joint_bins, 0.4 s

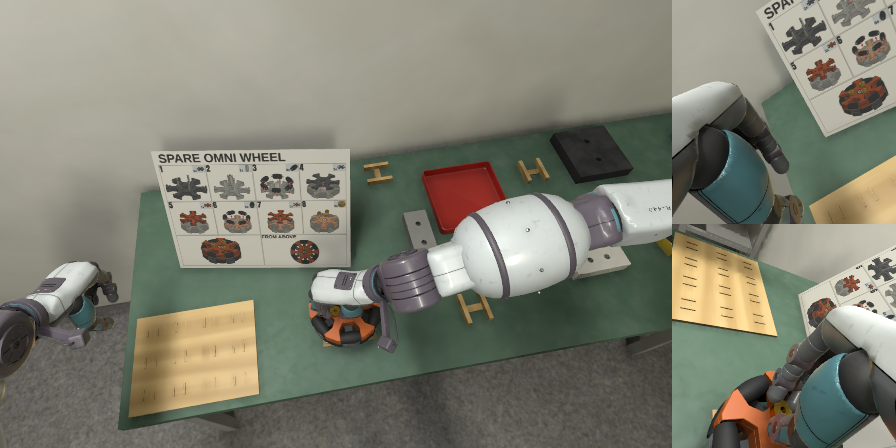R joints 136 35 -105 119 64 -47 51, 659 76 885, 3 4 -100, 68 73 5, 11, tips 20 39 153, 33 69 155, 9 71 155. L joints 150 73 -110 97 91 -57 12, 780 469 990, 0 0 -100, -97 24 0, 14, tips 21 -34 153, 23 -82 155, 8 -54 93. Torso joints 313. Base. Camera 397 148 1687, 48 -16 -86, -36 -93 -3

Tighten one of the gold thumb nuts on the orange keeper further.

125 125 132 133 110 104 169 0 129 133 126 128 126 126 128 125 126 128 128 128 128 128 128 128 30 128 128 128 128 128 128 128 128 128 128 128 128 128
